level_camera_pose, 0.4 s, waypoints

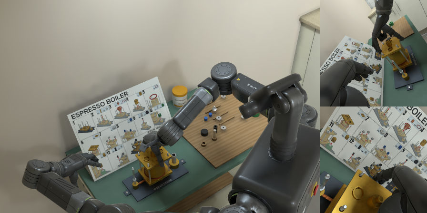R -92 1141 1005, 0 100 -2, -57 1 82, 96, tips 15 -12 123, 24 104 125, 6 106 125, -10 40 66, -21 39 60. L -319 1073 856, 19 96 21, -61 28 -74, 96, tips 15 12 123, 21 -106 124, 4 -106 125, -13 -107 122, -28 -104 102. Base. Camera 1281, -4 66 75, 100 6 0
R477785501500600498443501582096t500500500i500500500m500500500r500500500l500500500 L420768464519596521439528426096t500500500i500500500m500500500r500500500l500500500 B500500500

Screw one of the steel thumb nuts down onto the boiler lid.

R485777507500600499440501580072t500520501i500497501m500480500
